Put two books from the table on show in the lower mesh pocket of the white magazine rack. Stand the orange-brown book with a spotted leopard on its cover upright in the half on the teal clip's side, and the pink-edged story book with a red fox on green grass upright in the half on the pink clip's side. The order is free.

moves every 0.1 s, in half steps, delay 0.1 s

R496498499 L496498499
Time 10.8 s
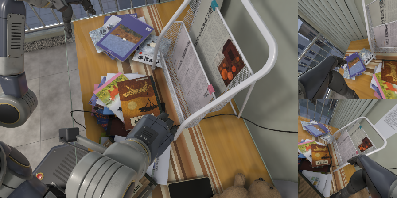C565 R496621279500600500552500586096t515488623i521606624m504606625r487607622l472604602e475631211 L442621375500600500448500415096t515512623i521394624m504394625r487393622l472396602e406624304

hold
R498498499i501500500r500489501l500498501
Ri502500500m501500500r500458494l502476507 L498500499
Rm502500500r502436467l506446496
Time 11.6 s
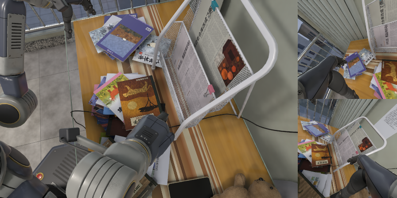C565 R496621279500600500552500586096t515488623i523605624m506606625r490539572l478538570e475631211 L443621375500600500448500415096t515512623i521394624m504394625r487393622l472396602e406624304

Rt500501500i500499500m500499500r500501495l501501494
R496504502500504503500t500509501i500488501m500491500l500500498
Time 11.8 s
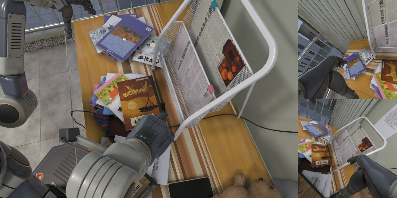C565 R496621279500600500552500586096t515488623i524605624m506606625r490539571l479539562e475631211 L443621375500600500448500415096t515512623i521394624m504394625r487393622l472396602e406624304

R496512505502512507500t500511501i500485501m500488500
R497520508502520511500t500515501i500487500m500488500
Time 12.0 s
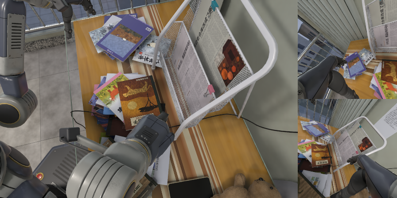C565 R496622279499600500553501585096t515490624i524602625m506604625r490540567l479539560e475632211 L443621375500600500448500415096t515512623i521394624m504394625r487393622l472396602e406624304

R497524508501526516500t500513500i500489500m500488500
R496528509504528518500t500513500i500488500m500488500
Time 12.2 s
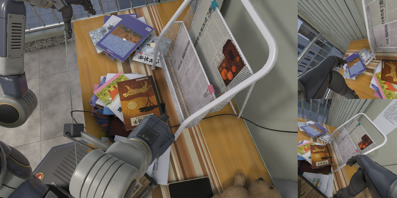C565 R496625281493600501561503579075t515501624i524590625m506594625r490540567l478539560e474634212 L443621375500600500448500415096t515512623i521394624m504394625r487393622l472396602e406624304

R497530510504530518500t500514500i500487500m500488500
R497532510504532518500t500513500i500488500m500488500
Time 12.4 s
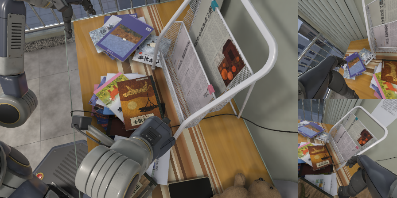C565 R495627281488599503567506574064t515507624i524584625m506588625r490540566l478539560e474635213 L443621375500600500448500415096t515512623i521394624m504394625r487393622l472396602e406624304

R497532510504532518500t500511500i500489500m500488500
R496532509503530520500t500509500i500495500m500489500
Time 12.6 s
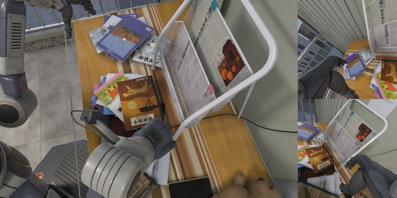C565 R495631283481598507575510565048t515516624i524576625m506580625r490540566l478539560e472638214 L443621375500600500448500415096t515512623i521394624m504394625r487393622l472396602e406624304

R496532509501530518500t500502500i500496500m500495500e491516506
R497532510503532517500t500502500m500496500
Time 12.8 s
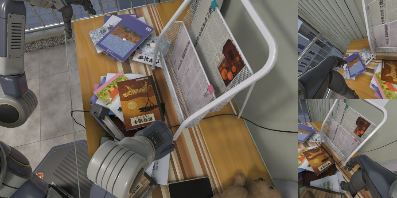C565 R495635284475596511581515556036t515521624i524571625m506573625r490540566l478539560e471641215 L443621375500600500448500415096t515512623i521394624m504394625r487393622l472396602e406624304

R496532509504532518500t500503499i500497499m500498499r500500499
R496532509503530520500t501513497i499493498m500493498r500500497l501500498
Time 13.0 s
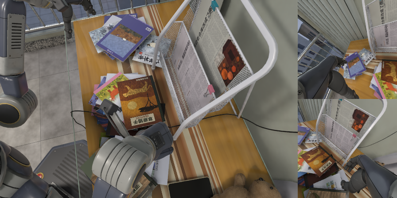C565 R495638286470594515586520546033t515522624i524570625m506571625r490540566l478539560e470643216 L443621375500600500448500415096t515512623i521394624m504394625r487393622l472396602e406624304

R496532509503530520500t500504500i500498500m500498500r500500499l501500500
R495532511504530518500t501509498i500496500m500495499r500500498l500500498
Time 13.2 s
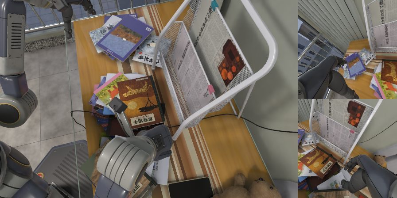C565 R494643287463590522590528534022t515529623i523565624m506567624r490540565l479539559e467647218 L443621375500600500448500415096t515512623i521394624m504394625r487393622l472396602e406624304

R496532509503532517500t499494501i501504501m500503501r500500501l500500501
R496532509501532518500r500500501
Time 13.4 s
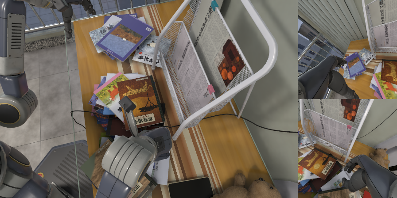C565 R494646288461588526591533526021t516530623i523566625m506566625r490540565l479539559e466649219 L443621375500600500448500415096t515512623i521394624m504394625r487393622l472396602e406624304

R496532509503530520500t499493502e480520510
R496532509504530518500e477520511
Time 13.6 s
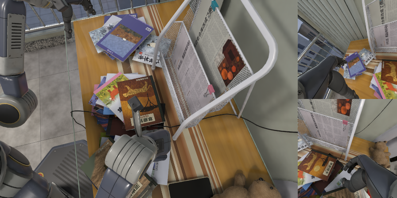C565 R494650290458585532591539515025t515528623i524567625m506568625r490540565l479539559e464651221 L443621375500600500448500415096t515512623i521394624m504394625r487393622l472396602e406624304

R494532508504532518500e477524515
R494532508503532520500
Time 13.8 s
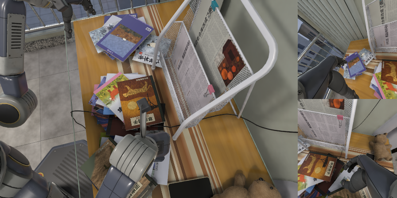C565 R493654291456580540588548503029t515524625i524569625m506569625r490540566l479539559e460655223 L443621375500600500448500415096t515512623i521394624m504394625r487393622l472396602e406624304

R496532509501530518500
R495534511503530517500
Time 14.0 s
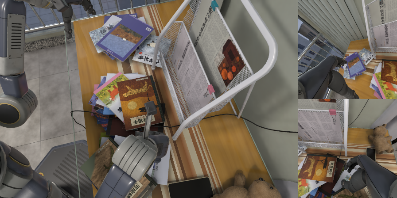C565 R493658293455576547584554492030t515524625i524569625m506569625r490540566l479539559e458658225 L443621375500600500448500415096t515512623i521394624m504394625r487393622l472396602e406624304

R493534510504532518500
R494532508503532520500
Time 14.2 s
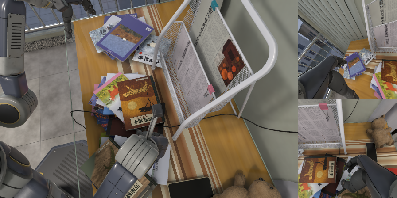C565 R493661294455573551580559486030t515524625i524569625m506569625r490540566l479539559e456659226 L443621375500600500448500415096t515512623i521394624m504394625r487393622l472396602e406624304

R494532508503530520500
R493532510504530518500
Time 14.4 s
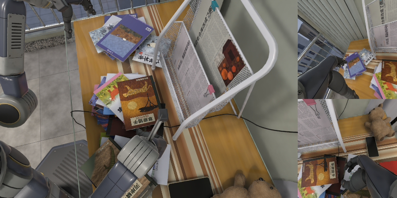C565 R492664295457569558573565477030t515524625i524569625m506569625r490540566l479539559e453662229 L442621375500600500448500415096t515512623i521394624m504394625r487393622l472396602e406624304

R493532510503532517500e470516518
R493532510501532518500
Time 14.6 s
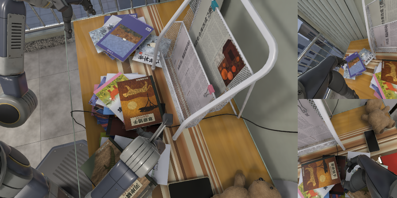C565 R492668296459565564565570470030t515524625i524569625m506569625r490540566l479539559e449664232 L443621375500600500448500415096t515512623i521394624m504394625r487393622l472396602e406624304

R493534510503530520500
R494534508503530520500
